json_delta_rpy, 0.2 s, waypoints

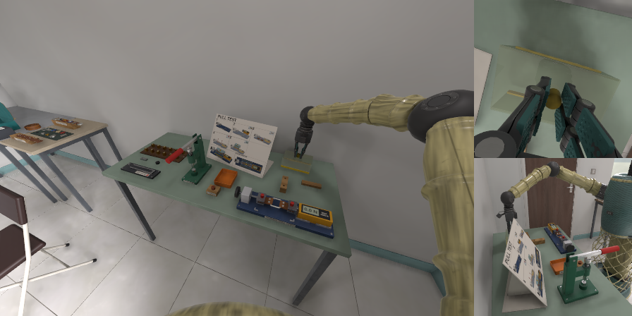R 959 -223 115, 0 0 -100, -29 -96 0, 18. Base. Camera 138 13 626, 81 13 -57, 16 -99 0

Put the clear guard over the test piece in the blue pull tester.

{"arm": {"position": {"x": -43.2, "y": 18.0, "z": 73.2}, "rotation": {"roll": 0.3, "pitch": 0.3, "yaw": 0.2}, "grip": 0.00}, "base": {"forward": 0.3, "left": 0.0, "turn_left": 0.0}}
